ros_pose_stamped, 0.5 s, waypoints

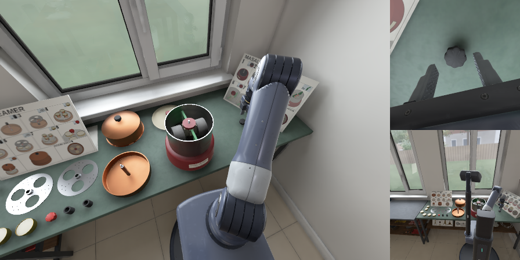R 527 -286 56, 0 1 -100, -100 2 0, 58. Base. Camera 14 135 719, 59 -15 -79, -24 -97 0
pose: {position: {x: 0.5271, y: -0.2862, z: 0.0565}, orientation: {x: -0.699, y: 0.716, z: 0.002, w: 0.002}}
gripper: {position: 0.0582}
base: {forward: 0.0000, left: 0.0000, turn_left: 0.000}

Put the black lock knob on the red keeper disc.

pose: {position: {x: 0.5267, y: -0.2844, z: 0.0195}, orientation: {x: -0.698, y: 0.716, z: 0.002, w: 0.002}}
base: {forward: 0.0001, left: -0.0001, turn_left: 0.000}
